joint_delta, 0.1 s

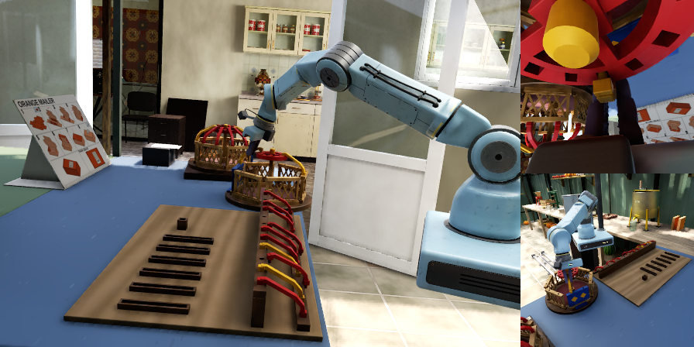R joints 4 63 -42 64 41 61 115, 736 -262 149, 36 -3 -93, 10 100 0, 9. Torso joints 573. Base. Camera 188 1093 393, 35 -91 -21, -93 -37 7

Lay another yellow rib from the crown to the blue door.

R501503502501504496499491 B500500500
